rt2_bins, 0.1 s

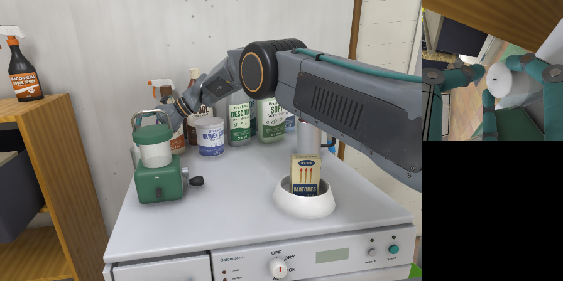R 723 449 962, 5 86 -50, -4 -50 -86, 38, tips 0 -20 142, 29 10 145, -30 10 145. Camera -54 287 1229, 93 -7 -36, -10 -99 -8

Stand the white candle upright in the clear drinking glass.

0 128 128 128 128 128 128 165 128 118 130 140 135 131 117 134 131
